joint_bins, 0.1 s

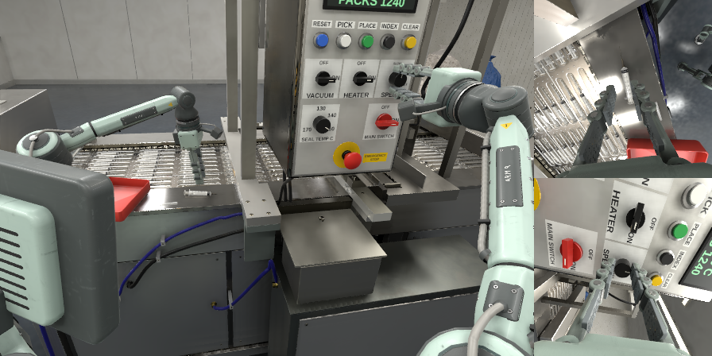R joints -40 138 58 55 -1 43 -146, 743 -238 1337, 71 71 0, -2 2 100, 28. L joints -58 147 72 59 -69 96 -32, 682 270 997, 15 -3 -99, -82 -57 -10, 27. Torso joints 238. Camera 58 -368 1446, 75 47 -46, 55 -83 4

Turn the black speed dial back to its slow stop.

128 128 128 128 128 128 128 55 128 128 128 128 128 128 128 60 128
